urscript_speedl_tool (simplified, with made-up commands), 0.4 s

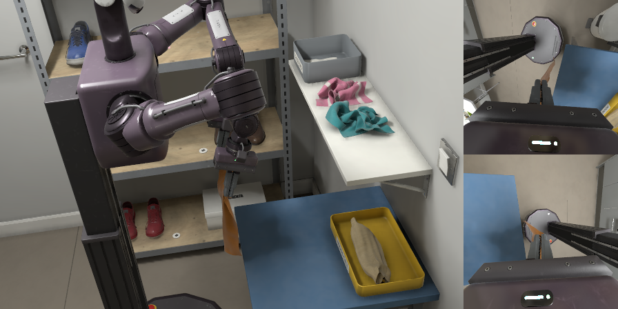R -95 935 1170, -28 94 -21, -94 -31 -11, 3. L -120 934 1385, -28 94 -21, 94 31 12, 2. Base. Camera 1207, -5 57 82, 100 9 0

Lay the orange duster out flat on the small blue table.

right: speedl(in_tool([-0.008, -0.004, 0.058, -0.09, 0.00, -0.02]), a=5)
right: rq_move(243)
left: speedl(in_tool([0.013, 0.004, 0.057, 0.09, 0.01, 0.01]), a=5)
left: rq_move(255)
set_base([0.000, 0.000, 0.000])
